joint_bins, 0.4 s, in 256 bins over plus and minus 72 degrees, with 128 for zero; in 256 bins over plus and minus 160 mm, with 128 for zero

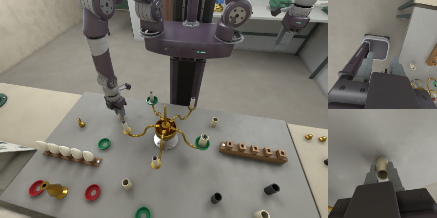R joints 20 45 44 84 -1 7 1, 377 -305 44, 0 0 -100, -35 -94 0, 26. L joints 87 -14 28 129 0 37 0, 73 412 330, 0 0 -100, 100 -5 0, 42. Torso joints 823. Base. Camera 825 47 670, -63 -15 -76, -21 98 -3

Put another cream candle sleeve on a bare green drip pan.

125 116 128 138 128 130 128 0 128 128 128 128 128 128 128 115 128 128 128 128
